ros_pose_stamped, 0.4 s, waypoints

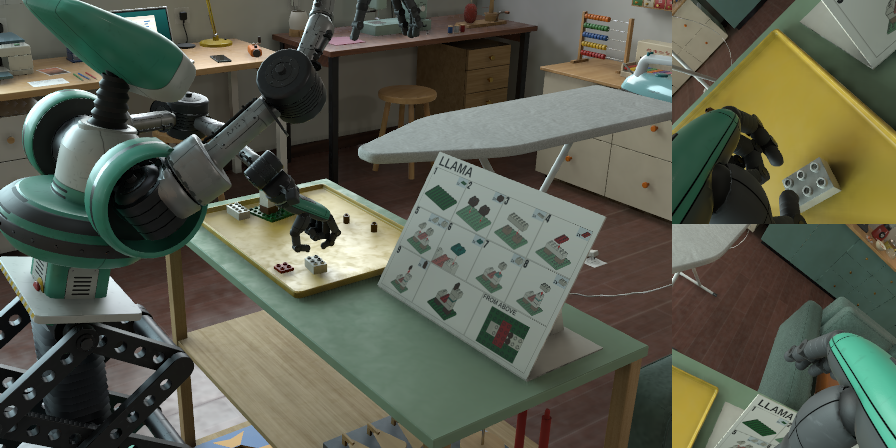R 600 -132 1264, -1 1 -100, 100 -9 -1, 96, tips 15 -12 123, 21 106 124, 4 106 125, -13 107 122, -28 104 102. L 489 -61 802, 0 0 -100, -99 12 0, 13, tips 18 -27 106, 17 -67 108, 6 -44 74, -10 -40 66, -22 -39 60. Base. Camera -352 -1435 1536, 50 77 -38, 84 -55 0
right_pose: {position: {x: 0.5998, y: -0.1323, z: 1.2642}, orientation: {x: -0.739, y: -0.674, z: 0.000, w: 0.004}}
right_gripper: {position: 0.0960}
right_thumb: {thumb_x: 0.0150, thumb_y: -0.0120, thumb_z: 0.1231}
right_index: {index_x: 0.0211, index_y: 0.1056, index_z: 0.1242}
right_middle: {middle_x: 0.0039, middle_y: 0.1063, middle_z: 0.1253}
right_ring: {ring_x: -0.0125, ring_y: 0.1067, ring_z: 0.1216}
right_little: {little_x: -0.0281, little_y: 0.1044, little_z: 0.1022}
left_pose: {position: {x: 0.4894, y: -0.0607, z: 0.8022}, orientation: {x: -0.664, y: 0.748, z: 0.000, w: 0.002}}
left_gripper: {position: 0.0134}
left_thumb: {thumb_x: 0.0177, thumb_y: -0.0267, thumb_z: 0.1061}
left_index: {index_x: 0.0172, index_y: -0.0666, index_z: 0.1080}
left_middle: {middle_x: 0.0060, middle_y: -0.0436, middle_z: 0.0739}
left_ring: {ring_x: -0.0098, ring_y: -0.0400, ring_z: 0.0657}
left_little: {little_x: -0.0216, little_y: -0.0393, little_z: 0.0596}
base: {forward: 0.0000, left: 0.0000, turn_left: 0.000}

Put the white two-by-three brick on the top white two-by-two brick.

right_pose: {position: {x: 0.5997, y: -0.1311, z: 1.2645}, orientation: {x: -0.739, y: -0.674, z: 0.000, w: 0.004}}
left_pose: {position: {x: 0.4872, y: -0.0584, z: 0.7807}, orientation: {x: -0.663, y: 0.749, z: 0.000, w: 0.001}}
left_gripper: {position: 0.0137}
left_thumb: {thumb_x: 0.0176, thumb_y: -0.0267, thumb_z: 0.1061}
left_index: {index_x: 0.0169, index_y: -0.0664, index_z: 0.1079}
left_middle: {middle_x: 0.0060, middle_y: -0.0437, middle_z: 0.0742}
left_ring: {ring_x: -0.0099, ring_y: -0.0401, ring_z: 0.0654}
left_little: {little_x: -0.0214, little_y: -0.0393, little_z: 0.0597}
base: {forward: 0.0001, left: -0.0001, turn_left: 0.000}
